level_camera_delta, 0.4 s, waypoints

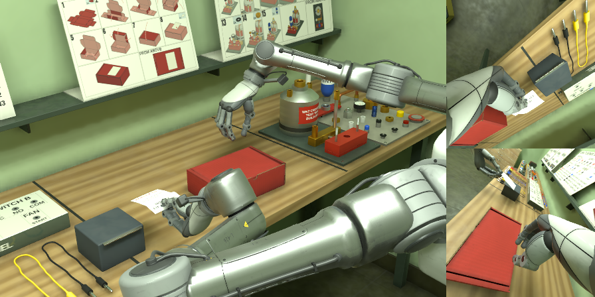R 28 631 1423, 0 100 0, -88 0 -48, 24, tips 15 30 134, 25 71 135, 6 71 135, -11 71 131. L -139 646 1061, -65 4 76, -2 -100 3, 0, tips 18 -45 134, 24 -57 136, 7 -56 136, -12 -52 132. Base. Camera 1573, -1 43 90, 100 2 0

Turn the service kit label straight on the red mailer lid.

R501500500500500500499t500500500i500500500m500500501r500500500 L526490592497503497500t502481492i498512495m499509495r500500500 B500500500
